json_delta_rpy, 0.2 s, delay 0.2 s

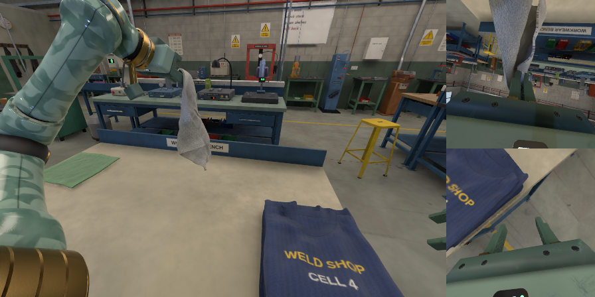R 682 -89 975, 23 43 -87, 97 2 26, 60. L 468 485 1248, 84 18 -51, -21 98 1, 3. Base. Head 43 27. Camera 177 63 1301, 65 61 -45, 69 -73 0

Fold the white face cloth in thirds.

{"left": {"grip": 0.01}}
